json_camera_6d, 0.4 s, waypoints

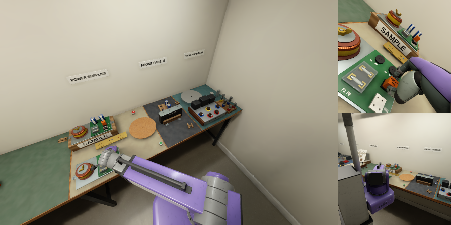R -396 313 789, -1 70 72, -53 -61 59, 16, tips 17 31 121, 24 62 123, 10 61 122, -8 29 65, -17 31 57. Base. Camera 835, 0 -70 -72
{"arm": {"position": [-0.396, 0.313, 0.789], "rotation": [-0.847, 0.379, -0.373, -0.532, -0.611, 0.586], "gripper": 0.016, "thumb": [0.017, 0.031, 0.121], "index": [0.024, 0.062, 0.123], "middle": [0.010, 0.061, 0.122], "ring": [-0.008, 0.029, 0.065], "little": [-0.017, 0.031, 0.057]}, "base": [0.000, 0.000, 0.000]}

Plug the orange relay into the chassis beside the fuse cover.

{"arm": {"position": [-0.396, 0.316, 0.791], "rotation": [-0.844, 0.384, -0.374, -0.536, -0.603, 0.591], "gripper": 0.018, "thumb": [0.018, 0.030, 0.121], "index": [0.024, 0.062, 0.123], "middle": [0.011, 0.062, 0.122], "ring": [-0.008, 0.029, 0.065], "little": [-0.016, 0.031, 0.058]}, "base": [0.000, 0.000, 0.000]}
